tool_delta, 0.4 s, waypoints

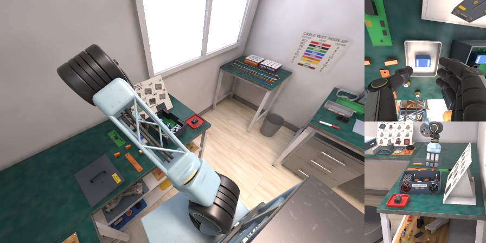R -309 775 639, 14 99 -1, 71 -9 70, 60, tips 0 -43 176, 30 41 178, 0 41 178, -30 41 178. Camera 862, 0 73 69, 100 0 0

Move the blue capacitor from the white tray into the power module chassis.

R505495549501501500499t500500500i500500501m500500501r500500501
